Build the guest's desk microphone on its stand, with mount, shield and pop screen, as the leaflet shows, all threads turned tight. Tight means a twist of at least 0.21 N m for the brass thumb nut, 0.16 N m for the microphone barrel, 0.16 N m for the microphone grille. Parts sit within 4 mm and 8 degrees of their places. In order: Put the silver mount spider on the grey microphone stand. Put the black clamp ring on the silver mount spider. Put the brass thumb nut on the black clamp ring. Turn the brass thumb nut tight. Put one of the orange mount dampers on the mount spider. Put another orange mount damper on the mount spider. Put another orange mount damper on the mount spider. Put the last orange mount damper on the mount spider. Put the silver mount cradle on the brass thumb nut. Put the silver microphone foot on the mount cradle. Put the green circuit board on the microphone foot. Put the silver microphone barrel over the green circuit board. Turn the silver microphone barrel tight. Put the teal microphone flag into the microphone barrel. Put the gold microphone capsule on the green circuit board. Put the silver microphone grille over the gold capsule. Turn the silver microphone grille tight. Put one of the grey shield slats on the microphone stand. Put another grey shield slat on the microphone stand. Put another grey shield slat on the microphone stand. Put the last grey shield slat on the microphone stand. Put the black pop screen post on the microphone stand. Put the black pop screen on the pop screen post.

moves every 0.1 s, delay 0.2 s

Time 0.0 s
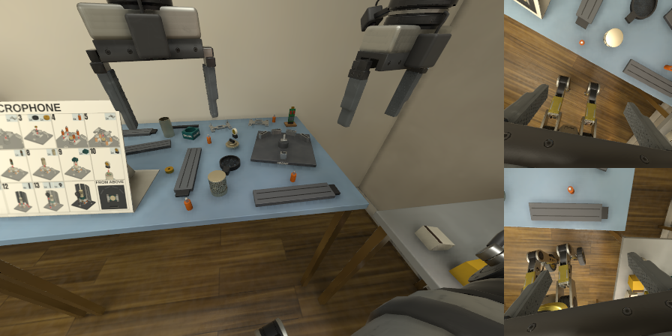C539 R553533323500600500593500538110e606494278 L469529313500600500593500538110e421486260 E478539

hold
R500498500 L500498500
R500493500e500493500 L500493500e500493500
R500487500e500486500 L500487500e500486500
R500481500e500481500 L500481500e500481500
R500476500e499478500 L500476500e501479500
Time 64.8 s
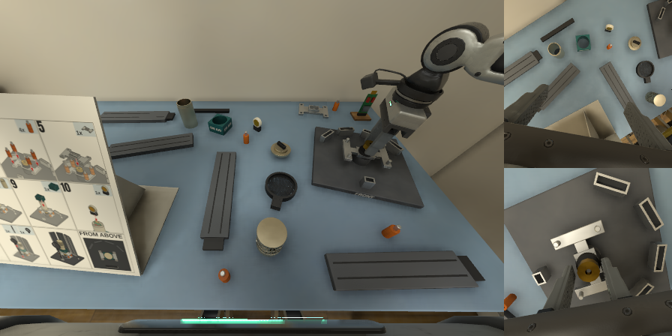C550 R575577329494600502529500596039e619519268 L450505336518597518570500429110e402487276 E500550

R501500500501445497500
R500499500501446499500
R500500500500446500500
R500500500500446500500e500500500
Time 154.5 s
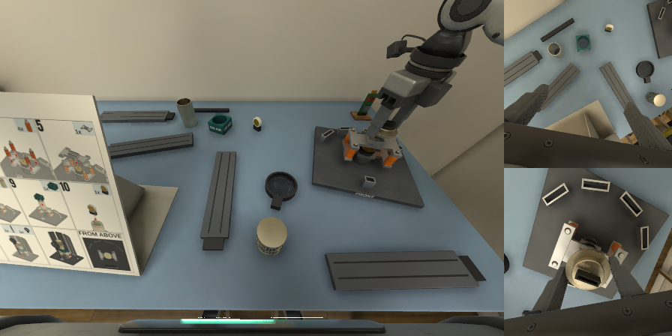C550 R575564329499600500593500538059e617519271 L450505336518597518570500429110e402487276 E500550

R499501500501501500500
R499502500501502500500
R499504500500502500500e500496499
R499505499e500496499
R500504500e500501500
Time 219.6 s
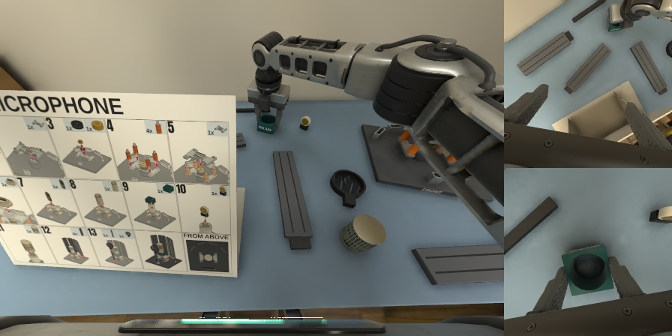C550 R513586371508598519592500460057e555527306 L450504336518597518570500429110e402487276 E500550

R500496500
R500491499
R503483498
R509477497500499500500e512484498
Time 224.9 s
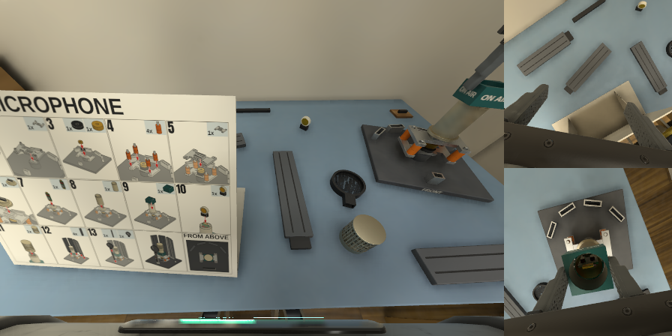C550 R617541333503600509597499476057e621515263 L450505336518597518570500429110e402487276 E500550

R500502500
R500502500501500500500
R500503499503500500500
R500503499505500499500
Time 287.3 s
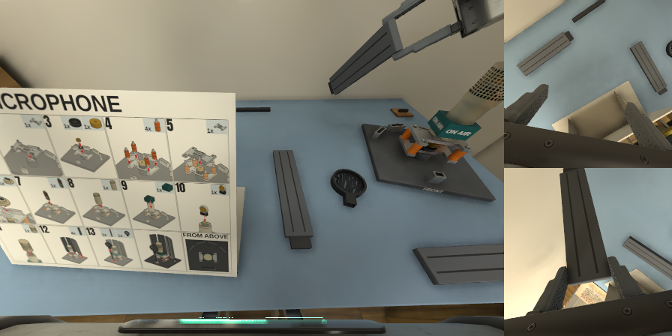C550 R567523349436568535531565431057e619511264 L450504336518597518570500429110e402487276 E500550

R533491498486525514500
R533492499486524515500
R534492499486524516500
R534492499486523517500
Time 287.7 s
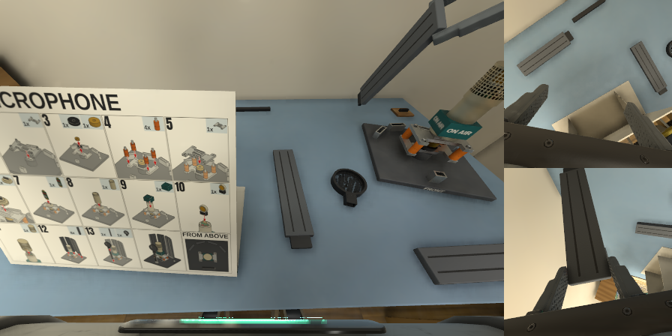C550 R583517348437564545488549414057e622511258 L450503336518597518570500429110e402486276 E500550

R534492499486523518500
R533492499486523518500
R532493498487521518500
R526498498490517515500
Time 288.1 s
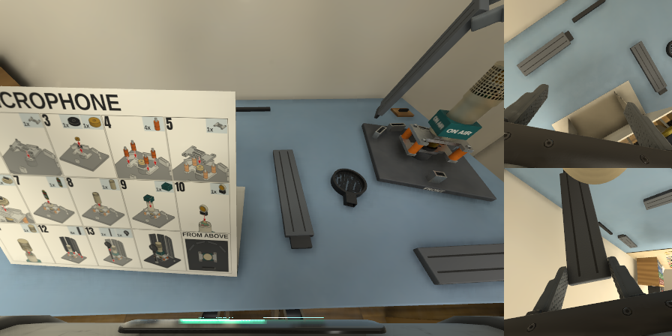C550 R597514348439559553448522417057e624513254 L450503336518597518570500429110e402486276 E500550

R520503499493513511500
R511508500496507506500
R504512500498503503500
R501511500
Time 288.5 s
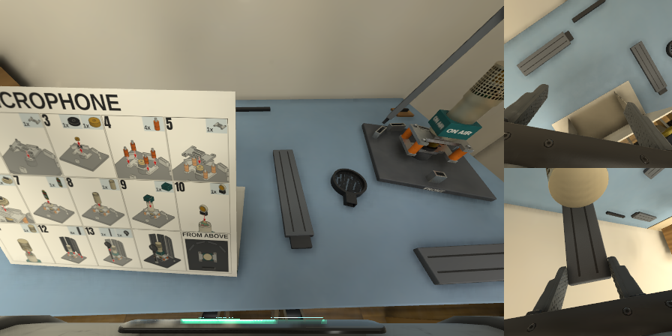C550 R609513347441554560426495433057e625515251 L450503336518597518570500429110e402486276 E500550

R500507500
R500503500
R500501500
hold
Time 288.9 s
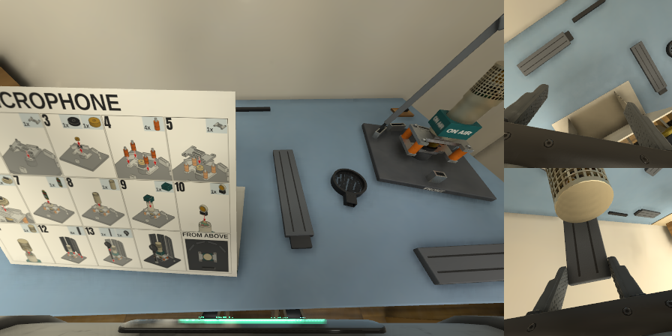C550 R610517347441554561425492435057e626517250 L450503336518597518570500429110e402486276 E500550

hold
R500502500
R501504501
R501505501
R500504500
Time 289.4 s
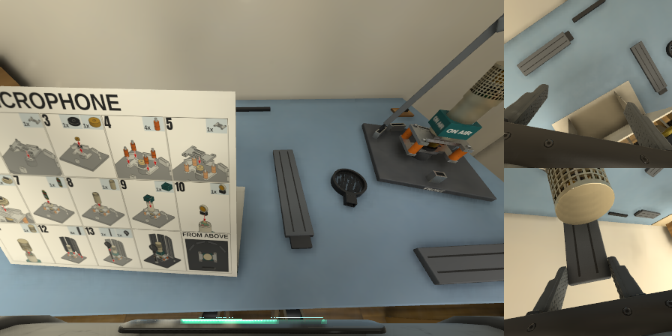C550 R610518347441554561425492435057e626517250 L450503336518597518570500429110e402486276 E500550

hold
R500501500
R501501500
R503501499
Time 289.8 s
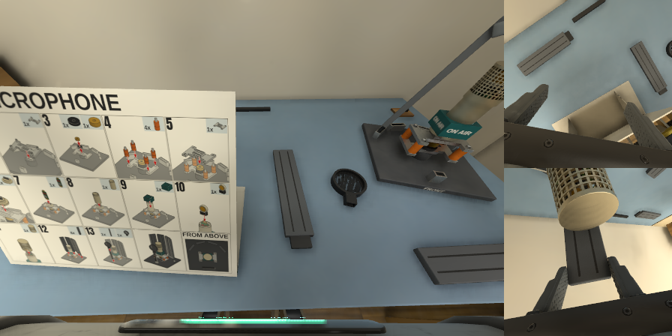C550 R610520347441554561425492435057e626518249 L450503336518597518570500429110e402486276 E500550

R504501499
R503500500
R500499502499500498500e499493504
R495499506497500496500e496488506
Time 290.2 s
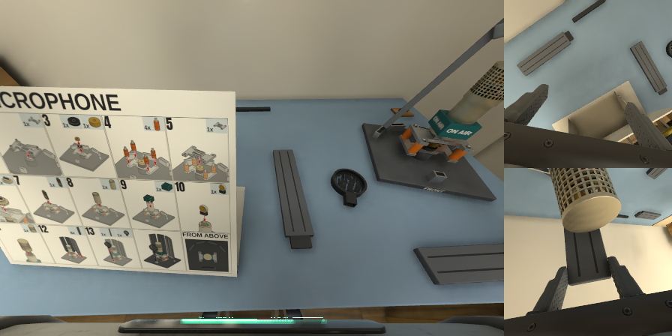C550 R611520347441553561425492435057e626518249 L450503336518597518570500429110e402486276 E500550

R492499510495500495500e494488514
R490499512494500494500e492487517
R488499512494500493500
R488498511495501493500
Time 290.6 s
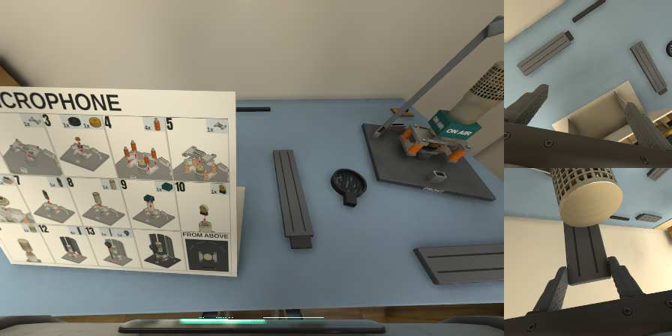C550 R610520350443558558425492435057e625515253 L450503336518597518570500429110e402487276 E500550

R488499511495500493500
R489500510496500494500
R490502506498500495500
R492502503499500496500
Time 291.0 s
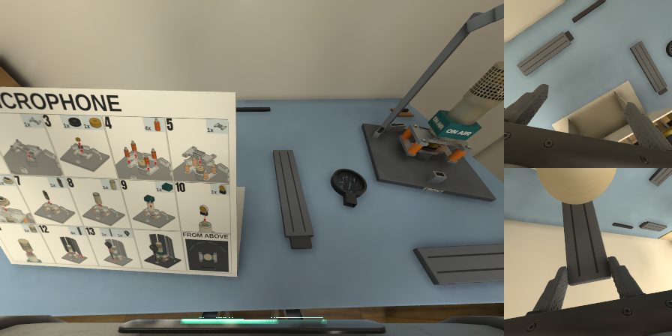C550 R604519355448567553424493435057e621509260 L450503336518597518570500429110e402487276 E500550

hold
R499500500501500499500
hold
hold
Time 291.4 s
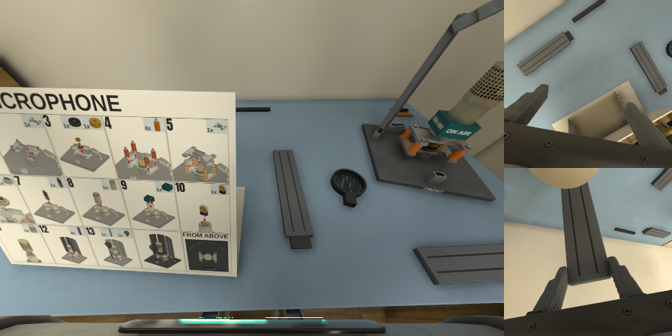C550 R601520357452571551424495435057e619507262 L450503336518597518570500429110e402487276 E500550

hold
R499501500501500499500
R498502499
R497503499502500499500
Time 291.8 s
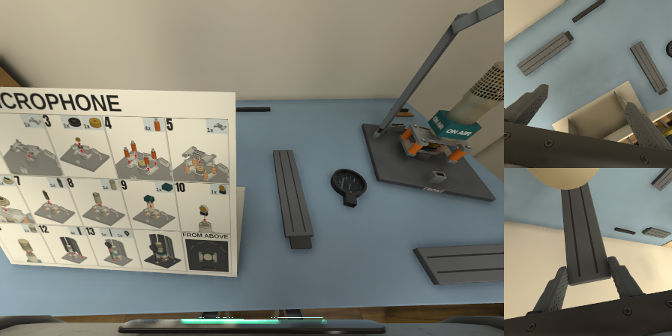C550 R601520356452571551424495435057e619508261 L450503336518597518570500429110e402487276 E500550

R497503499
R498504499501500499500
R498505499501500499500
R499505499
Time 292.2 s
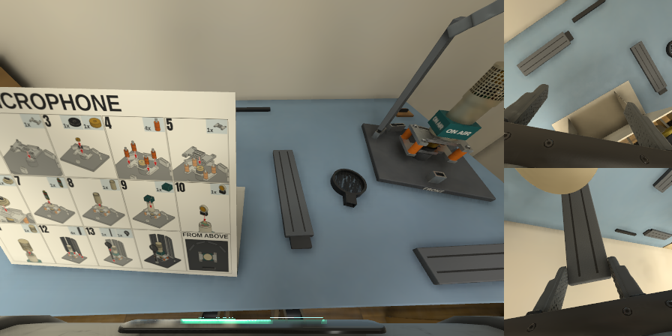C550 R600522356453571552424497436057e620508260 L450503336518597518570500429110e402487276 E500550

R500505499501500500500
R500505500
R500504500
hold
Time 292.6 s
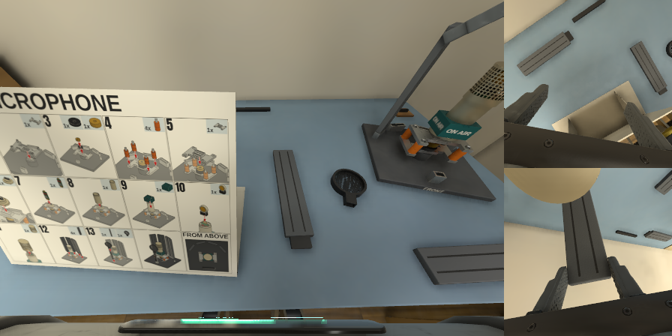C550 R599524355454571553424498436057e621510259 L450503336518597518570500429110e402487276 E500550

hold
R500502501
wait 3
R500502501500500500510
hold
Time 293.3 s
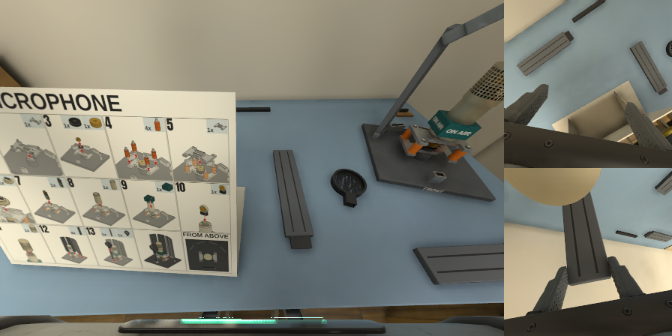C550 R599524355454571553424499435057e621510259 L450503336518597519570500429110e402487276 E500550

hold
hold
hold
R500500500500500500492
hold
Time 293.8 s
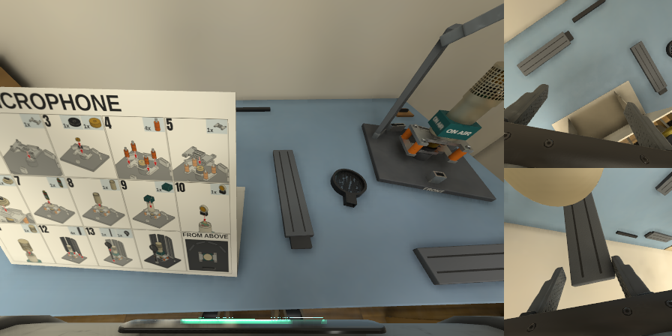C550 R599525355454571553424499435067e621510259 L450503336518597518570500429110e402487276 E500550

R500498500
R500496500
R500493500
R500491500
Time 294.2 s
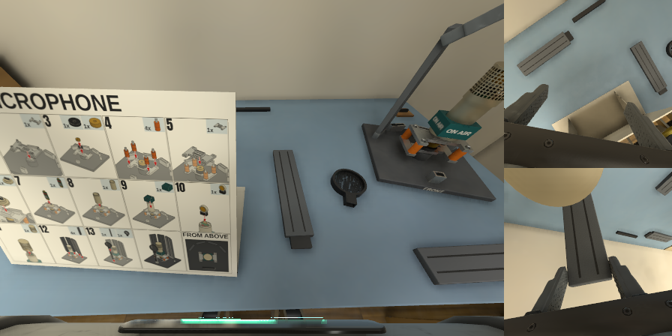C550 R599524355454571553424499435059e621510259 L450503336518597518570500429110e402487276 E500550

R500488500
R500485500
R500481500
R499478500e493487504
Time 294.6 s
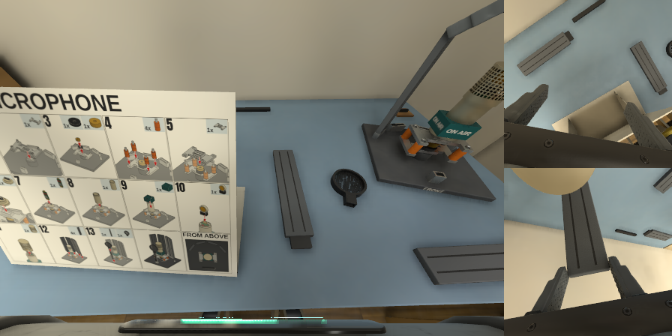C550 R599521355454571553424499435059e620509260 L450503336518597518570500429110e402487276 E500550

R499475500e491484505
R500474500
R501479500
R500485500
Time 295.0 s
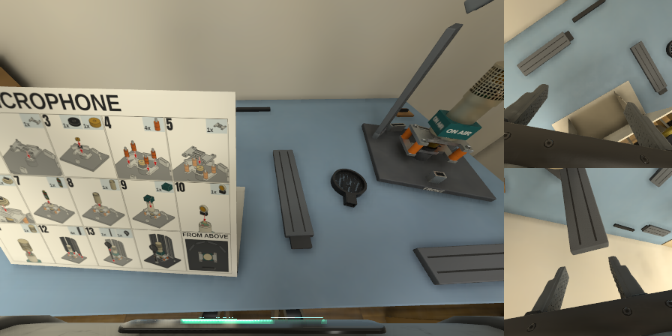C550 R599511355454571553424499435059e617503262 L450503336518597518570500429110e402487276 E500550

R500492500
hold
hold
hold
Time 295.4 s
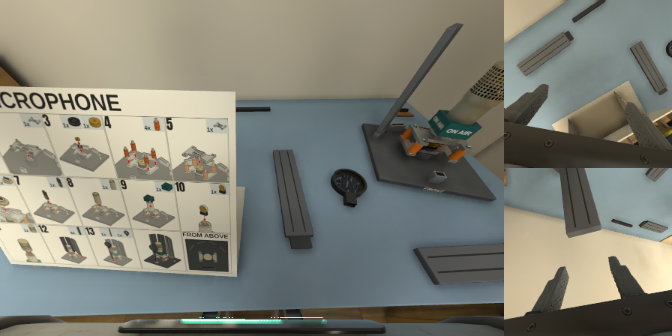C550 R599504355454571553424499435059e615500264 L450503336518597518570500429110e402486276 E500550

hold
R500500500 B500500499
B499500494
B497500488
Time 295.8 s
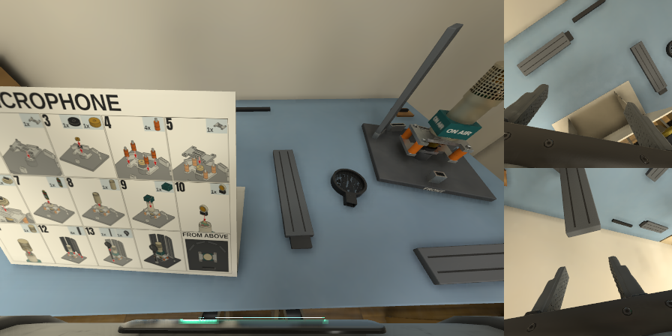C550 R599504355454571553424499435059e615500264 L450503336518597518570500429110e402486276 E500550

B494500481
B492500474
R501500499 L501500500 B491500466
B490501460
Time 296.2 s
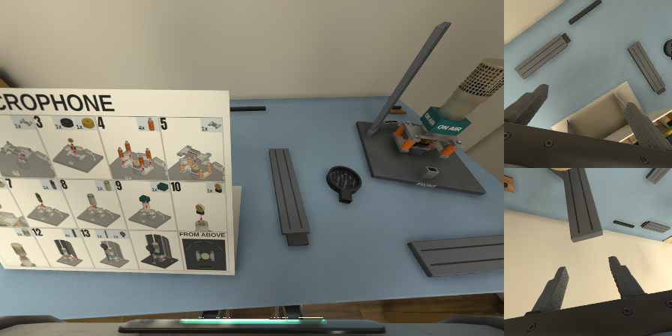C550 R599504355454571553424499435059e615500264 L450503336518597518570500429110e402486276 E500550

B488501455
R500499499 B487501449
B485500443
B484501438
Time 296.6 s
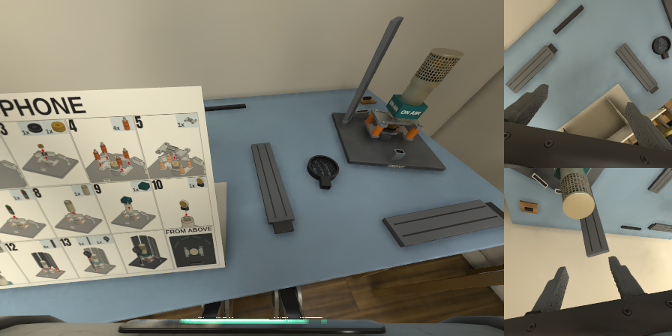C550 R599504355454571553424499435059e615500264 L451503336518597518570500429110e403486276 E500550

L501499500 B483501434
B481501430
R500500500 B480501427
R501500499 L501500499 B480502423
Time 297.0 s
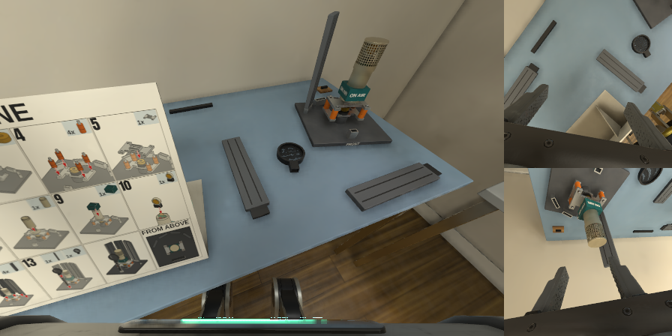C550 R599504355454571553424499435059e615500264 L451503336518597518570500429110e403486277 E500550

B479502421
B479501419
B478501417
B478502416
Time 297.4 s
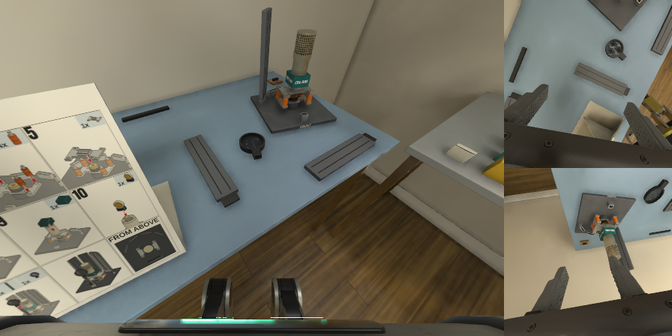C550 R600504355454571553424499435059e615500263 L451503336518597518570500429110e403486276 E500550

B478502416
B478502417
B478502418
B479502419
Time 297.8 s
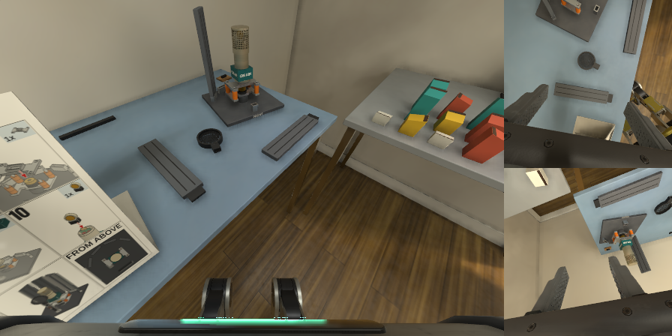C550 R600504355454571553424499435059e615500264 L451503336518597518570500429110e403486277 E500550

B480501421
B480501424
B481501427
B482501431
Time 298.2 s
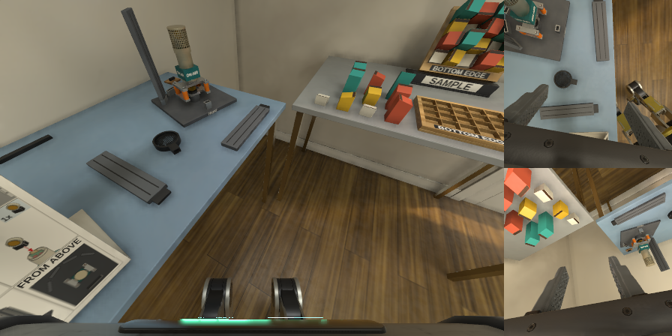C550 R600504355454571553424499435059e615500264 L451503336518597518570500429110e403486277 E500550

B483501435
B484501439
B485501444
L499500500 B487501450
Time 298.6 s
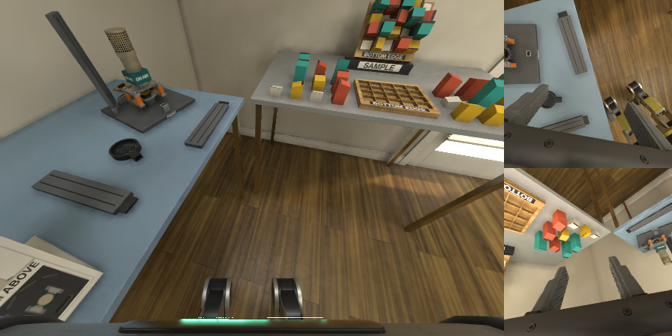C550 R600504355454571553424499435059e615500264 L451503336518597518570500429110e403486277 E500550

R499500501 B488500456
B490500462
B492500469
L499500500 B494500475
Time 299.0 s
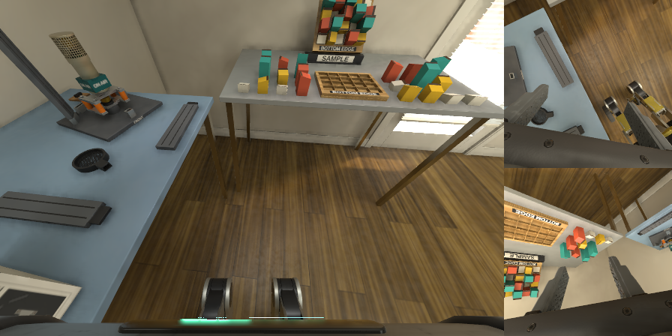C550 R599504355454571553424499435059e615500264 L451503336518597518570500429110e403486277 E500550

R499500501 B495500482
R499500501 L499500499 B497500489
B498500496
B493500506
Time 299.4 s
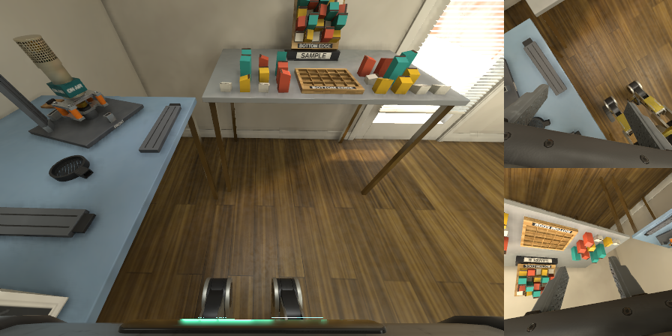C550 R599504355454571553424499435059e615500264 L451503336518597518570500429110e403486276 E500550

B482500519
B468499532
R498498498 L498499498 B456499543
R498499499 B447498552
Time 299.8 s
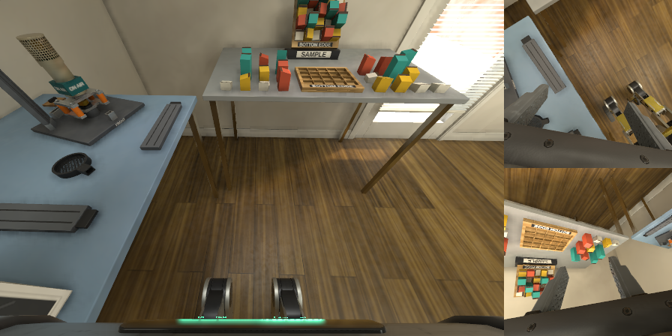C550 R599504355454571553424498435059e614500263 L450503336518597518570500429110e402486276 E500550

B441497558
L500499499 B438496562
B438496562
B441497559
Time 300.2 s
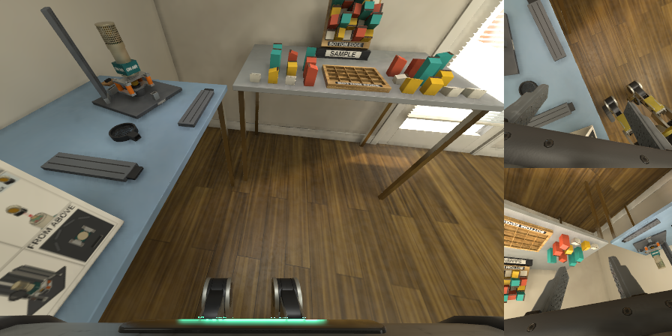C550 R599504355454571553424499435059e615500264 L450503336518597518570500429110e402487276 E500550

B446497554
B455498546
B465499535
L501501502 B478499522
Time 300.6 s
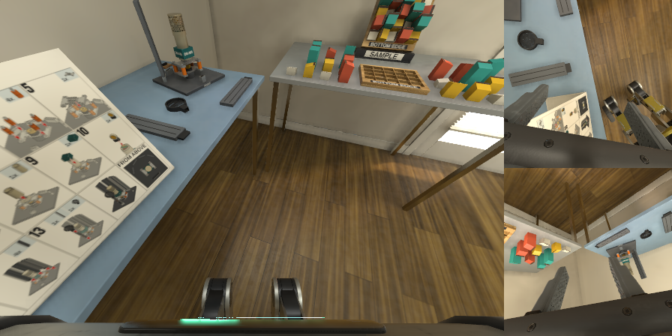C550 R599504355454571553424499435059e615500264 L450503336518597519570500429110e402487276 E500550

R501501501 B491500510
R503501501 L502501502 B504500508
B514500518
R499501502 B524501534
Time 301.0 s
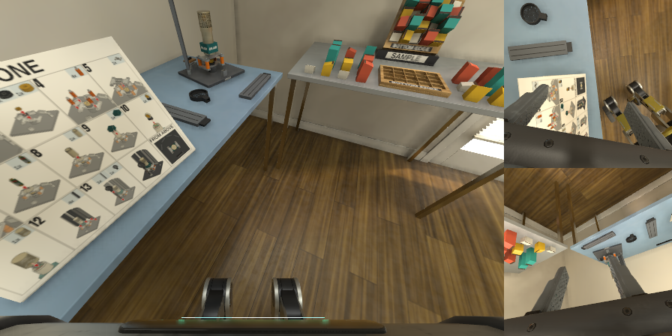C550 R599504355454571553424499436059e615500264 L450503336518596519570501429110e402487277 E500550

B532502548
R497501502 L498501501 B539502558
B544502566
R499500501 L499500500 B547503571
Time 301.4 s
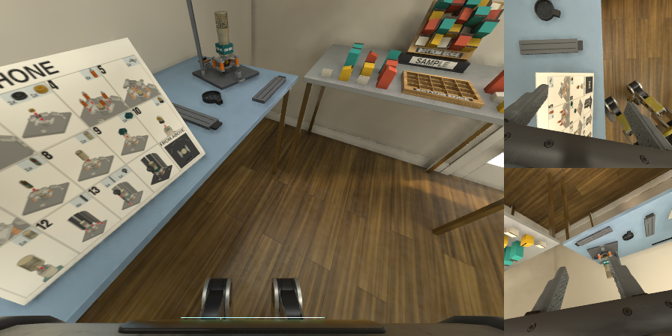C550 R599504355454571553424499435059e615500264 L450503336518597519570501429110e402487277 E500550

B549504572
B548504570
B544503566
B538502558
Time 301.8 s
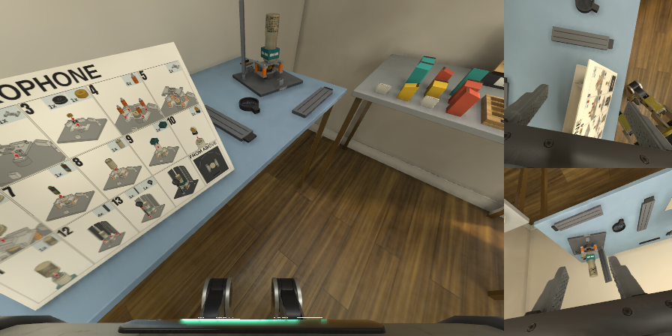C550 R598504356454571553424499435059e614500264 L450503336518597519570500429110e402487276 E500550

B531501547
B523501534
R502499498 L501500499 B513500519
L501499499
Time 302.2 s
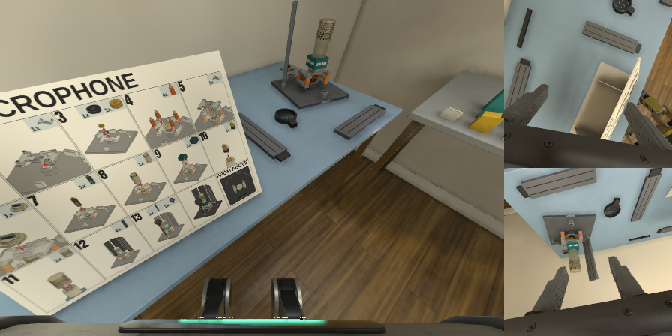C550 R598504356454572553424499435059e615500264 L450503336518597518570500429110e402487276 E500550

R503499497 L502499499
hold
hold
hold
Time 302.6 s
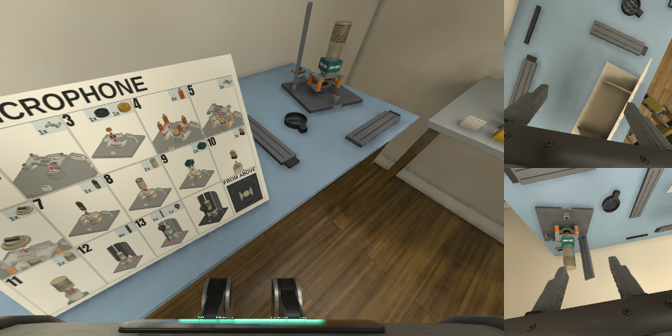C550 R599504355454571553424499436059e615500264 L450503336518597518570500429110e402487277 E500550

hold
L494505501501500499500
L485511502502500498500
L473519504503500497500
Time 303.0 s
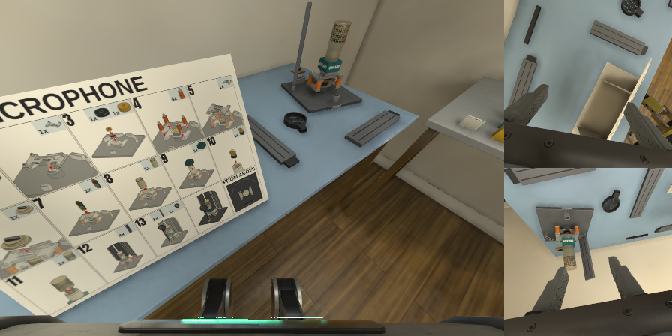C550 R599504355454571553424499435059e615500264 L450503336518597518570500429110e402487276 E500550

L464525505504500496500
L458530506505500495500
L456531507505500494472e469528479
L456532507505500494500
